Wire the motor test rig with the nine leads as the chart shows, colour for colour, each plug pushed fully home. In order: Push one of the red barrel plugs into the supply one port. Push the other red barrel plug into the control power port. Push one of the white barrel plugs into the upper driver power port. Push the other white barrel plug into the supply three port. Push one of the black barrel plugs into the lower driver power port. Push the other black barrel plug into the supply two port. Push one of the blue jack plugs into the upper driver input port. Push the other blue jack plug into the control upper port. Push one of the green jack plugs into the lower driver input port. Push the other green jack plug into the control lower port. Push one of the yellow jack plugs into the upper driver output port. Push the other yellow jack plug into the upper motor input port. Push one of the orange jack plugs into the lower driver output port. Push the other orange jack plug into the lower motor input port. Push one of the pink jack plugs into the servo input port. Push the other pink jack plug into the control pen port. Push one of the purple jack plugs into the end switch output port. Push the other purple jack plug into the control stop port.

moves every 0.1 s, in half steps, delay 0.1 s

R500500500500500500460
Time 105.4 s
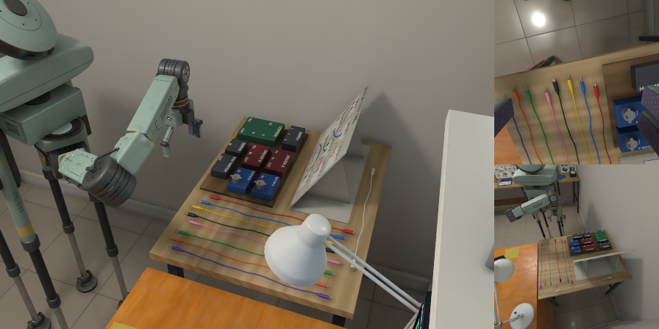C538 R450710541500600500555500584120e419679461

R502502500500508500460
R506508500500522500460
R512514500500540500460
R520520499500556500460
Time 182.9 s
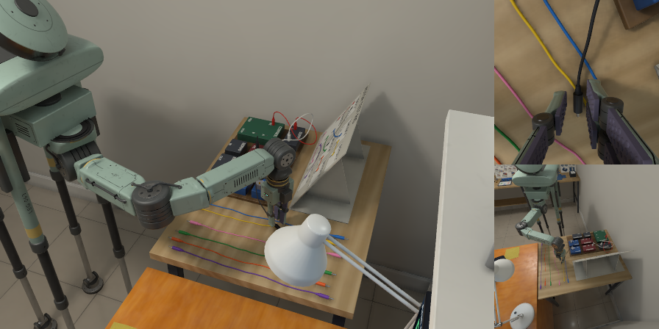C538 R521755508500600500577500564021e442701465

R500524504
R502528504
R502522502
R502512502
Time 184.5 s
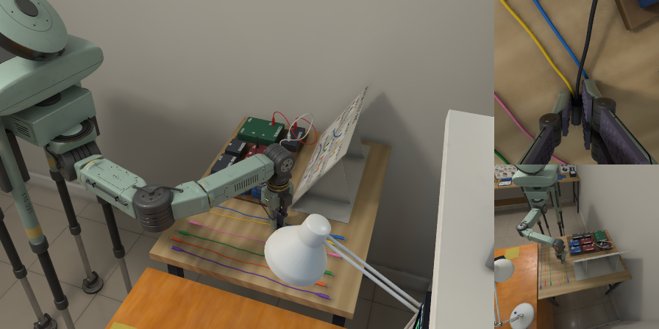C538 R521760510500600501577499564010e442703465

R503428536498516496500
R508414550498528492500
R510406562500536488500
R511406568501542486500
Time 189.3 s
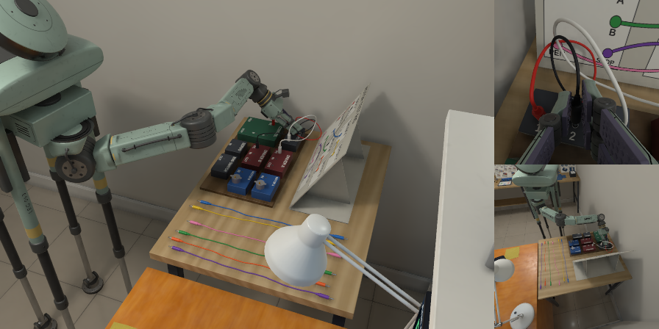C538 R545745619572569487484498401010e464698544

R484506503
R480508503
R482510503
R488512500
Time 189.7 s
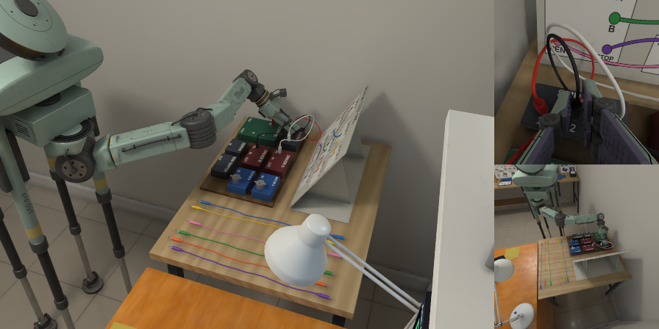C538 R542745619572568487484498401011e464697544

hold
R496512500
R496514500
R498518500
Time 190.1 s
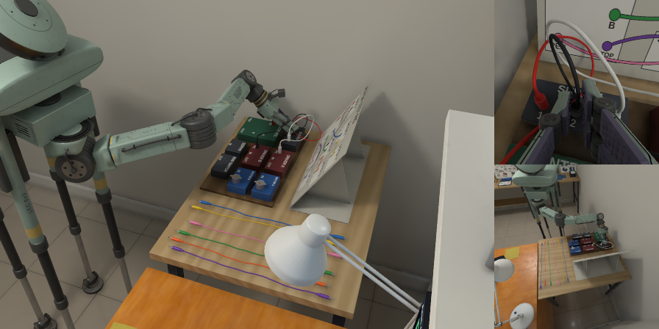C538 R541745620572568487484498401011e464697544

R498522500
hold
R498516498
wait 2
R500512498
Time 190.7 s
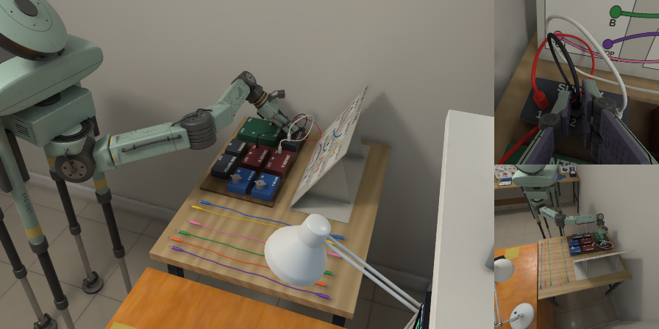C538 R541746620572568487484498401011e464698544

R500508498
R502510498
R502514498
R502516498
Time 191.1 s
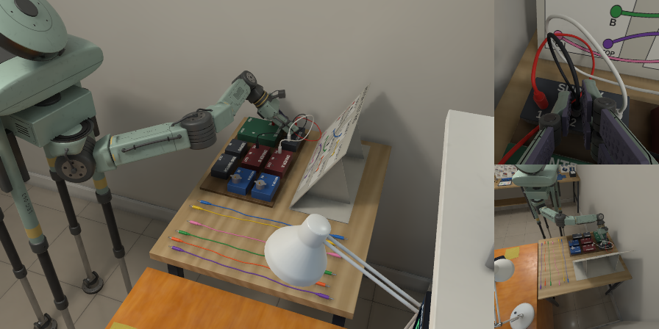C538 R541746620571569487484498401011e464698544

R500518498
hold
hold
R502512496
R502510496
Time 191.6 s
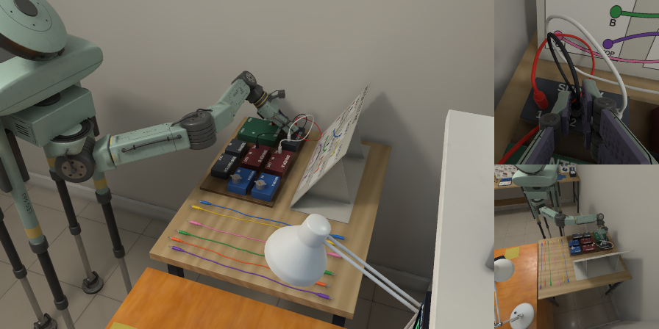C538 R541746620572568487484498401011e464698544

R502512498
R504516498
R502518498
hold
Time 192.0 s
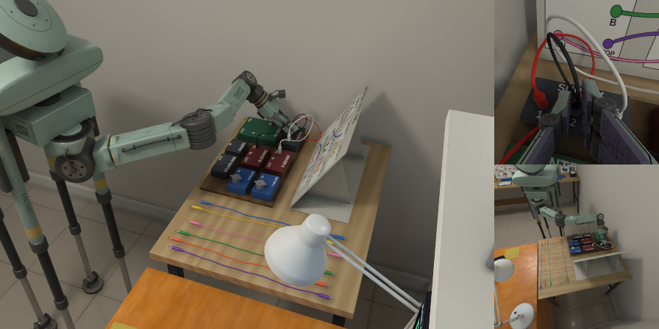C538 R541746620571569487484498401011e464698544

hold
R504516498
R506514498
R506518498
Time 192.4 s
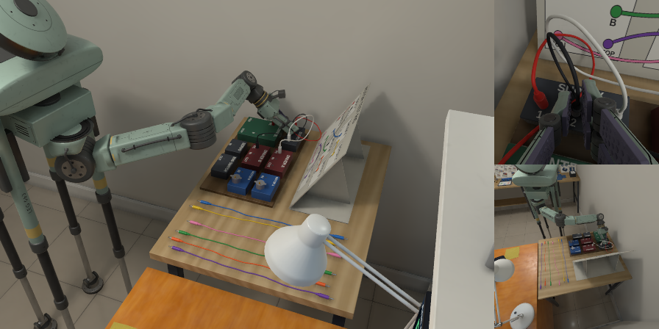C538 R541746620571569487484498401011e464698544

R504522498
R504522500
R504524500
hold
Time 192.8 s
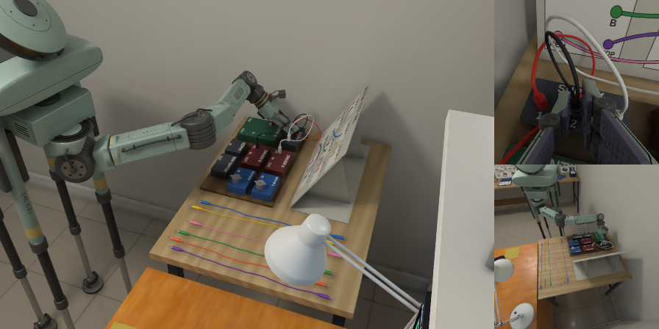C538 R542747620572569487484498401011e464698544

hold
R504518500
R504512500500500502514
R504510500500500502510
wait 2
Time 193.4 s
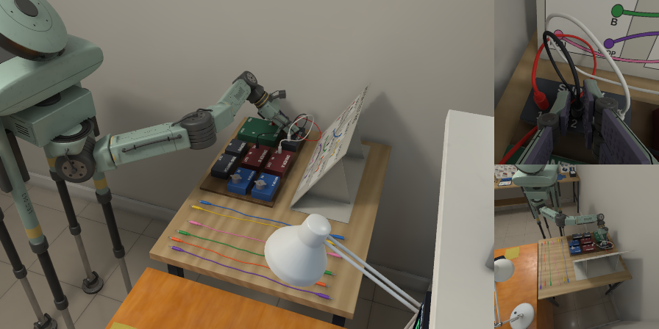C538 R542747620571569487484498401015e464698544

hold
hold
hold
R486492501
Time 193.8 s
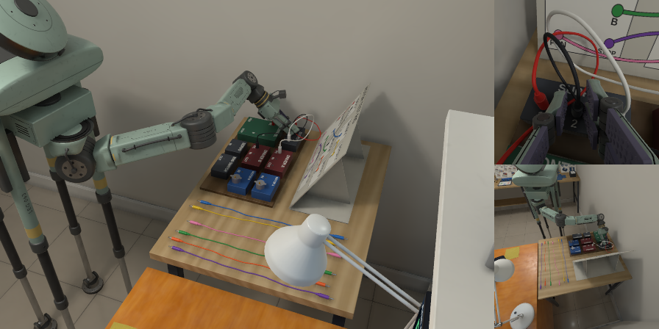C538 R542747620571569487484498401020e464698545

R470476505500500502500
R458448510502500510500
R452426510505502522500
R448406504507504534500
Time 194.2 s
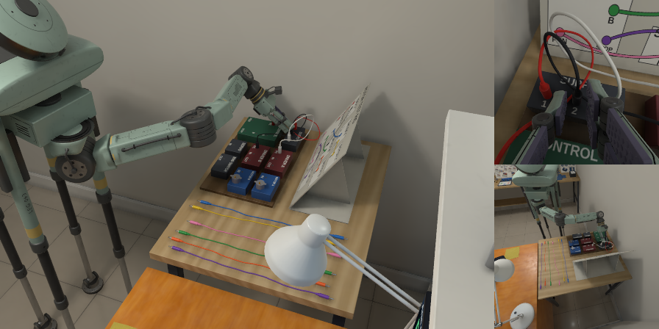C538 R536741621569571488484498401021e463695543

R444394496510504544500
R435396482512504548500
R429408469510504546500
R428424443509504540500
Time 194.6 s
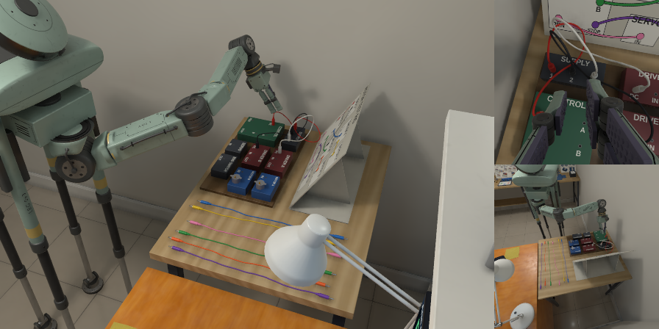C538 R523720620545589492482500402021e461685544

R431442420507504532500
R434460400505506526500
R438474392503506520500e496486392
R440488386503506516500e485484378
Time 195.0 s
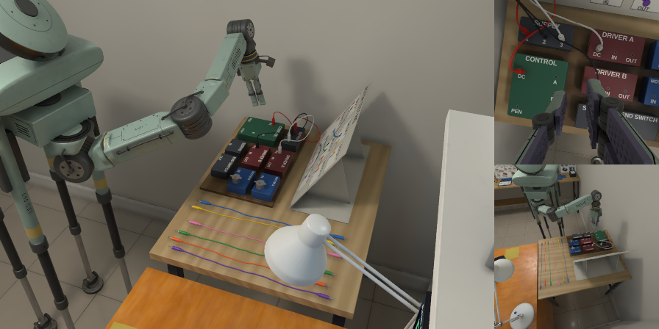C538 R508707604523597497479502402021e461679529

R442502388502506512500
R444512388500506510500e472500381
R444518386500506510500e458490381
R446524392500506510500
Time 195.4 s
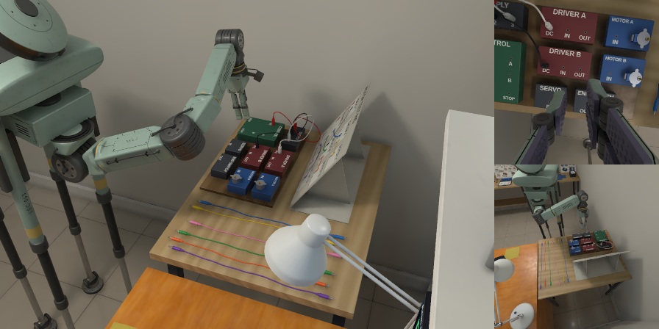C538 R495706580515599498475502403021e456678502

R446534394500506512500
R446550400502506512500e444516396
R446564406502506510500e436514402
R447576414500506510500
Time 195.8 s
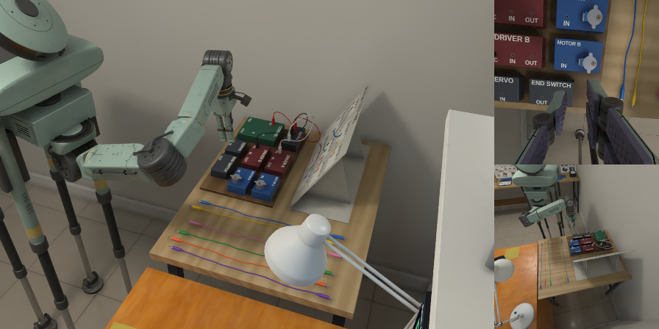C538 R484714557509600499470502404021e445679478

R453586424500506510500
R457598432500506510500
R462600445500506508500
R471594461500504506500
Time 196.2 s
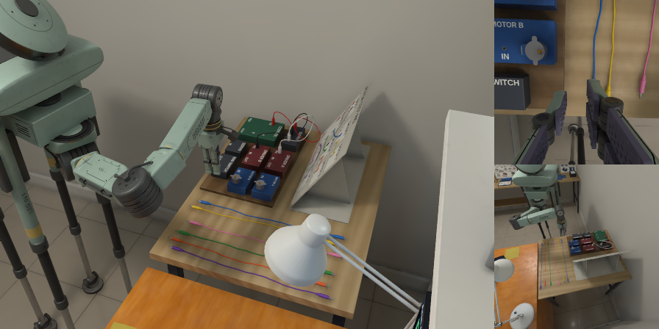C538 R473733540503600500466501406021e433689460

R483580479500502504500e481550473
R494568488
R500552496
R500530498
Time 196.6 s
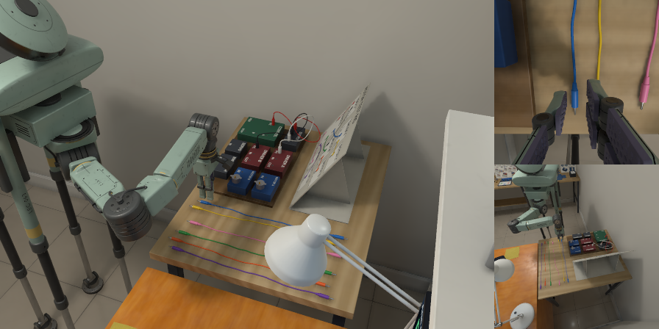C538 R469751534500600500464500407021e428700454

hold
hold
hold
R496510506
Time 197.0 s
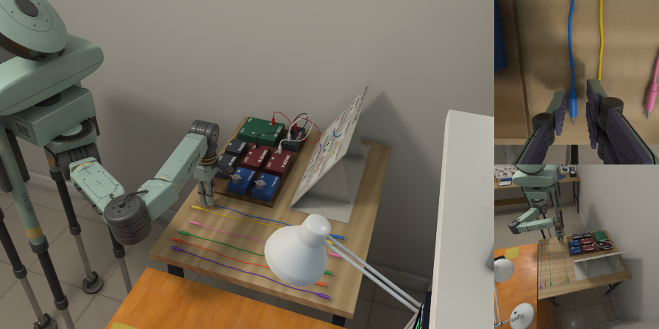C538 R469755534500600500464500407021e428701453

R492520512500498500500
R492526510
R496526504
R498516500
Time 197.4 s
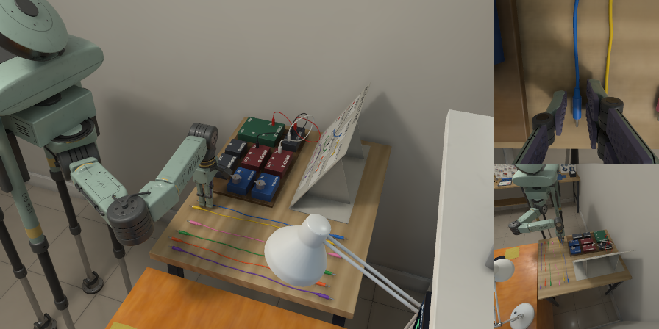C538 R467759536500600500465500406021e429703454

hold
hold
R500500500502500500479
hold
R500500500500500500500
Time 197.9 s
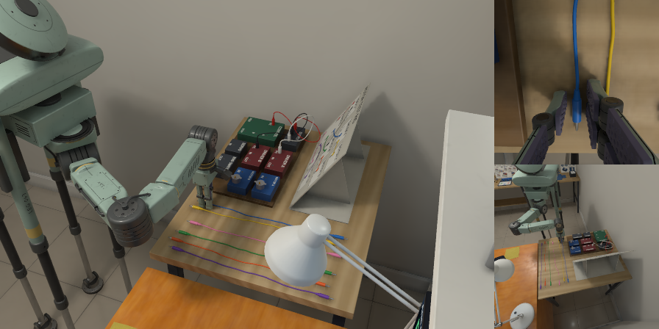C538 R467761536500600500465500406020e429704454

hold
hold
hold
hold
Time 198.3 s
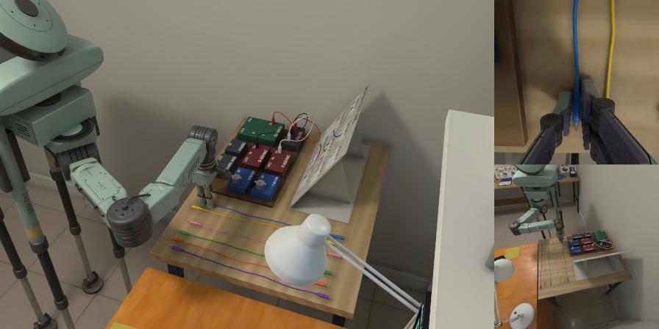C538 R467761536500600500465500406009e429704454

hold
R500470502
R498436506500500496500
R495408522498498490500
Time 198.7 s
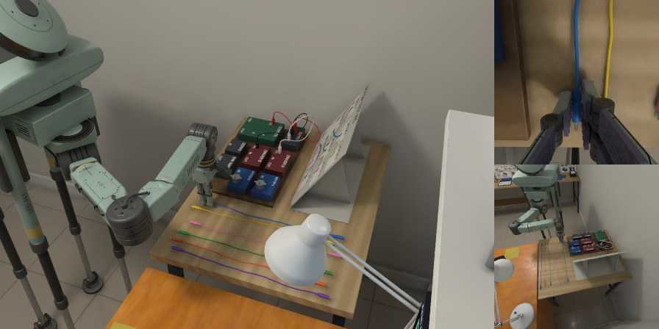C538 R467756536501600500465501406008e429703454

R493396538495496486500e521438529
R494388552493496480500e528426541
R494388558493496476500e526420547
R500392562493494474500e526420557
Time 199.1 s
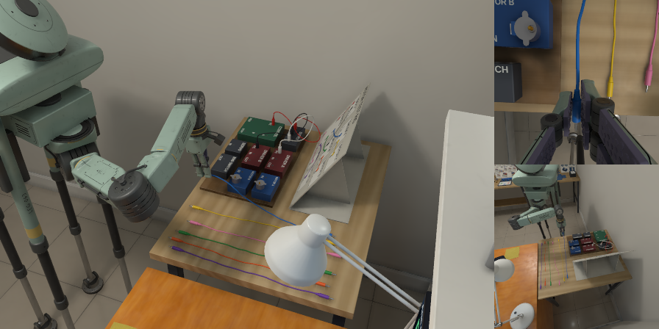C538 R466733545514599497467502405008e432689459

R508400566493494474500
R525406575493494472500
R539418583493494470500e529434587
R555442592493494470500e550470596
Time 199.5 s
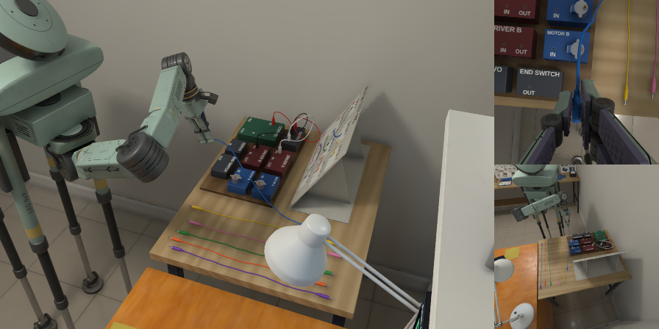C538 R469711560534594492472502404008e438671474

R574468595493496470500e552482602
R591500589493496472500e554510594
R601522572493494470500e549528576
R608542550493494470500e536528553
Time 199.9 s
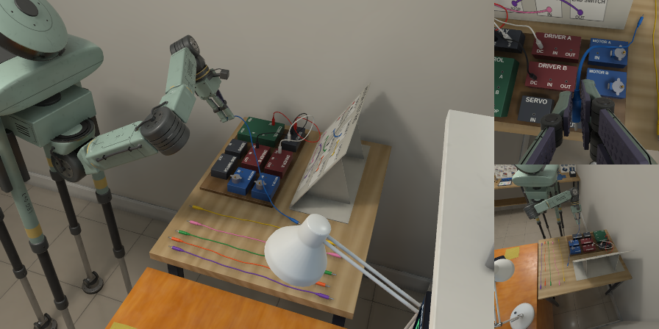C538 R486706580552585488476501403008e449667495

R611554528491494470500e525526533
R612564508491494470500e531554515
R610572492493496472500e530568501
R591574483493496476500e520554493
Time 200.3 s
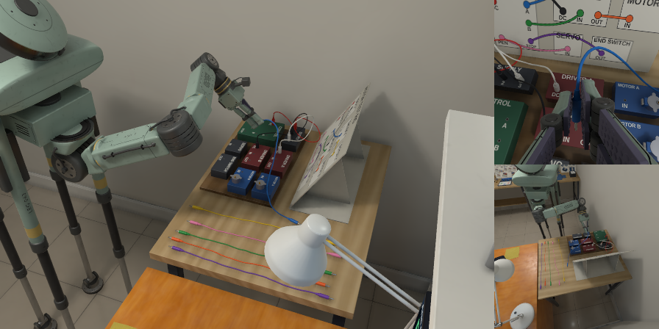C538 R510718585569571485479499402008e456675505

R571572479493496482500
R551564484498498488500
R540562489
R532562491
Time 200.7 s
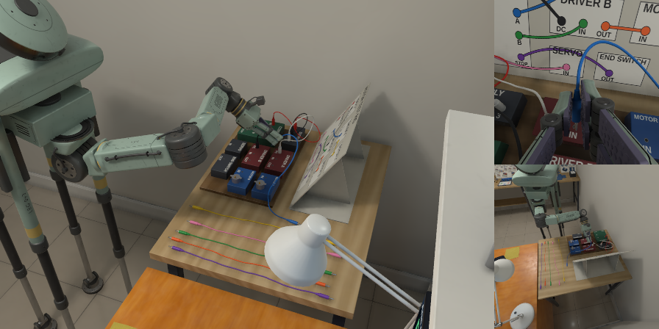C538 R525732582577562483480498402008e459684504

R522554493
R510532498
hold
R500502500
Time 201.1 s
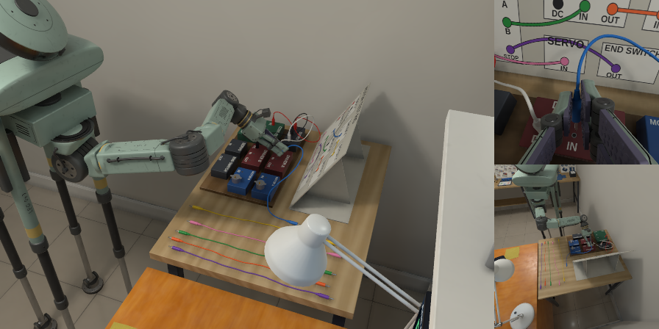C538 R529741581577562483480499402008e461690504

hold
hold
hold
hold
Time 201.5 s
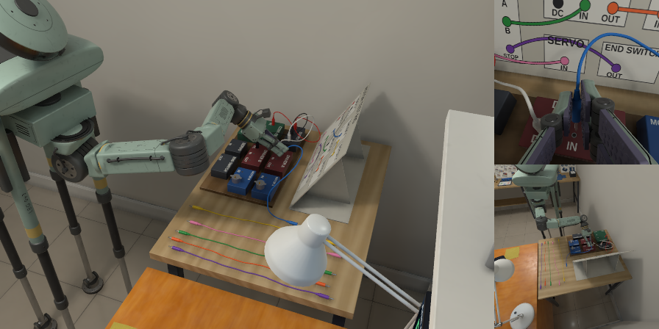C538 R529742581577562484480498402008e461690504

hold
hold
hold
R500510502
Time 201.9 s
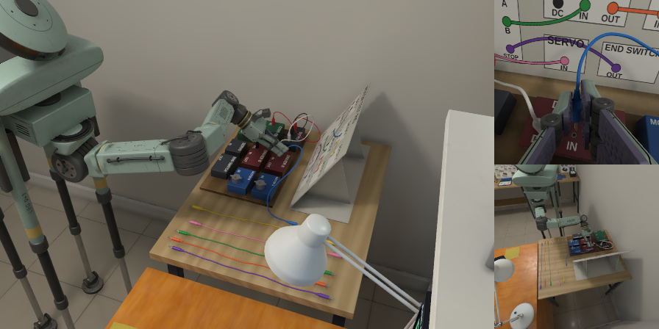C538 R529742581577562484480498402008e461690504

R498520506
R498518506
R500514502
R500510500
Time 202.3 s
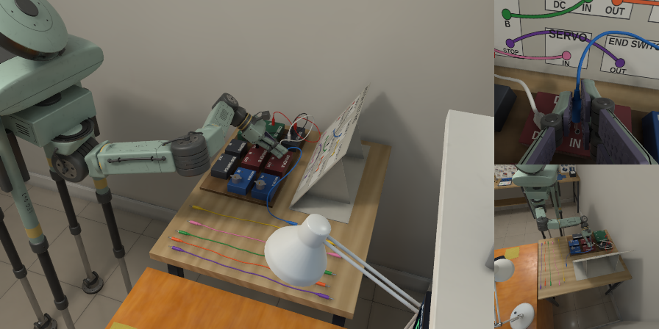C538 R529745582577562484480498402008e462692505

R498508500
R496508500
R492506500
R490502502
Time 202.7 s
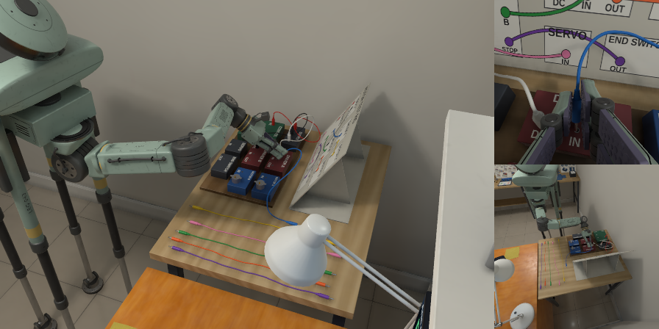C538 R528745581577561483480498402009e462692505

R488500504
hold
R492502504500498502500
R494504504
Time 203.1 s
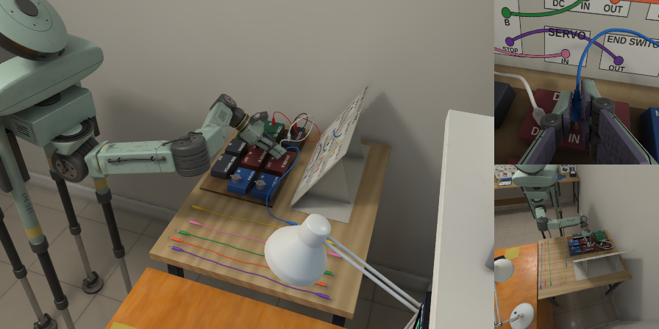C538 R527745582578561483480498402009e462692505

hold
hold
hold
hold
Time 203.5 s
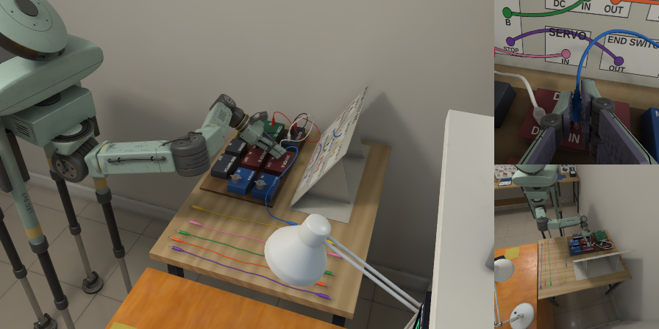C538 R527745582578560483480498402008e462692505

R502490500
R510478498500498504500
R510480496
hold
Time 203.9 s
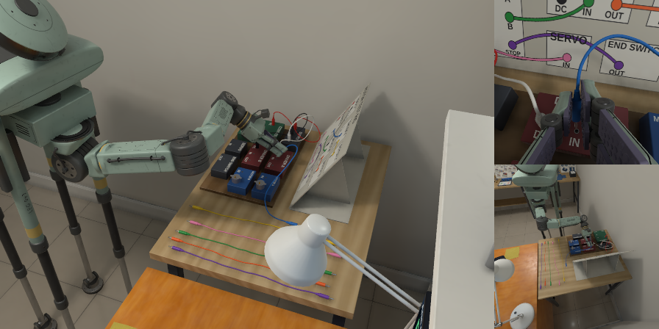C538 R528742581577562484481498402008e461691504

R502500500500500498500
hold
hold
R498508502
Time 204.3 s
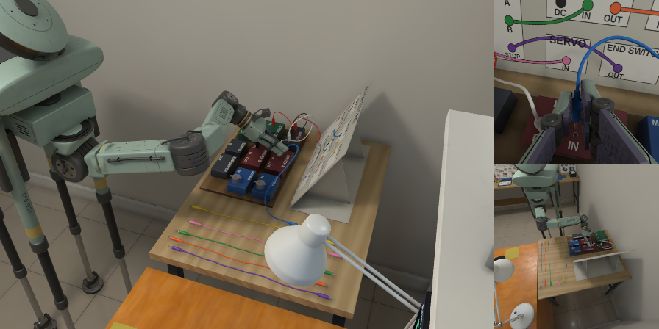C538 R529742581577561484481498402008e461691504

R498514502
R498516502
R498514500
R498510500
